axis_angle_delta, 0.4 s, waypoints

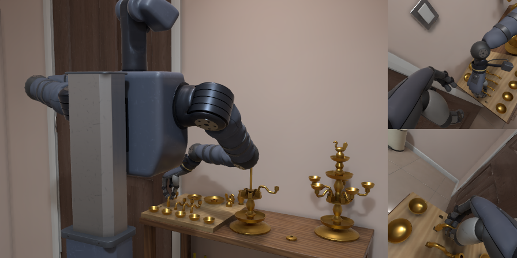R 506 154 65, -4 6 -100, 7 100 5, 2, tips 15 38 124, 24 56 125, 6 56 125, -10 42 56, -22 41 51. L 460 220 343, 0 0 -100, -86 50 0, 47, tips 15 -16 124, 24 -78 126, 7 -77 125, -10 -40 66, -22 -39 59. Base. Camera -876 -654 529, 89 45 -12, 45 -89 0

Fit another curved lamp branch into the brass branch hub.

right position: -0.6 -1.1 5.9; rotation: 0.14 0.98 0.13 0.5; gripper: 0.0; thumb: 0.2 1.7 -0.6; index: -0.2 -0.7 -0.3; middle: -0.1 -0.8 -0.4; ring: 0.0 -0.1 0.1; little: 0.0 0.0 0.0
left position: 0.0 0.0 0.0; rotation: -0.78 -0.27 0.56 0.6; gripper: 4.7; index: 0.0 0.0 0.0; middle: 0.0 0.0 0.0; ring: 0.0 0.0 -0.1; little: 0.0 0.0 0.0
base: 0.0 0.0 0.0
